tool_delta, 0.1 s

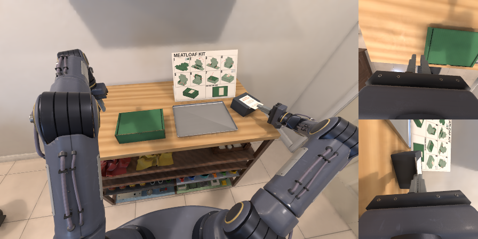R 454 543 601, -56 16 81, -9 -99 13, 0. L -357 442 477, 0 100 3, 99 0 15, 12. Base. Head -8 47. Camera 624, 0 73 68, 100 0 0

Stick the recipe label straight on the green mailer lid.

R500497500502500500500 L500500500500500500500 B500500500
